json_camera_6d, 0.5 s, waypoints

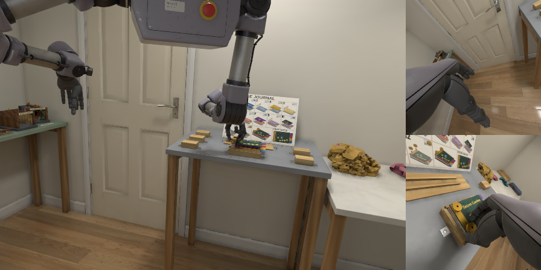R 154 15 1310, -7 97 24, 98 2 20, 29, tips 14 24 125, 22 68 125, 5 68 125, -12 41 62, -27 39 56. L -485 -100 1025, -7 97 24, 26 25 -93, 96, tips 15 12 123, 26 -105 124, 5 -106 125, -16 -106 122, -40 -102 103. Base. Camera 400, 7 -97 -24
{"right": {"position": [0.154, 0.015, 1.310], "rotation": [-0.193, -0.245, 0.950, 0.979, 0.019, 0.203], "gripper": 0.029, "thumb": [0.014, 0.024, 0.125], "index": [0.022, 0.068, 0.125], "middle": [0.005, 0.068, 0.125], "ring": [-0.012, 0.041, 0.062], "little": [-0.027, 0.039, 0.056]}, "left": {"position": [-0.485, -0.100, 1.025], "rotation": [0.964, 0.002, 0.264, 0.256, 0.251, -0.934], "gripper": 0.096, "thumb": [0.015, 0.012, 0.123], "index": [0.026, -0.105, 0.124], "middle": [0.005, -0.106, 0.125], "ring": [-0.016, -0.106, 0.122], "little": [-0.040, -0.102, 0.103]}, "base": [0.000, 0.000, 0.000]}

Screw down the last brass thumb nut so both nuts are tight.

{"right": {"position": [0.154, 0.016, 1.310], "rotation": [-0.946, -0.139, 0.291, 0.315, -0.206, 0.926], "gripper": 0.029, "thumb": [0.015, 0.025, 0.124], "index": [0.022, 0.068, 0.125], "middle": [0.005, 0.068, 0.125], "ring": [-0.011, 0.040, 0.066], "little": [-0.027, 0.038, 0.060]}, "left": {"position": [-0.485, -0.099, 1.025], "rotation": [0.964, 0.002, 0.265, 0.256, 0.251, -0.934], "gripper": 0.096, "thumb": [0.015, 0.012, 0.123], "index": [0.026, -0.105, 0.124], "middle": [0.005, -0.106, 0.125], "ring": [-0.016, -0.106, 0.122], "little": [-0.040, -0.102, 0.103]}, "base": [0.000, 0.000, 0.000]}
